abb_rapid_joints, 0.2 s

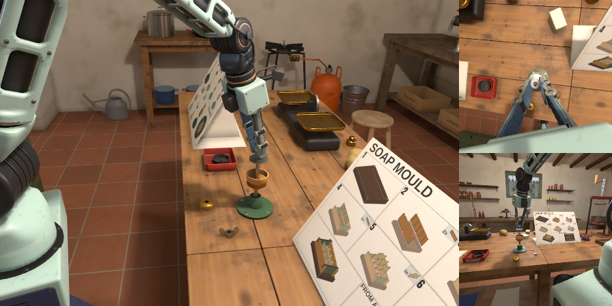R joints 19 20 38 106 -23 42 -156, 552 106 189, 30 3 -95, 11 -99 0, 21. Torso joints 330. Camera 180 -560 577, 36 80 -47, 92 -39 3
MoveAbsJ [18.8,20.4,37.9,106.4,-23.1,41.7,-155.6], vmax, fine, tool0;
g_MoveTo 20.6;
Set_torso [330.1];

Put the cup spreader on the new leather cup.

MoveAbsJ [17.7,21.9,36.6,107.8,-25.0,39.1,-153.8], vmax, fine, tool0;
g_MoveTo 0.2;
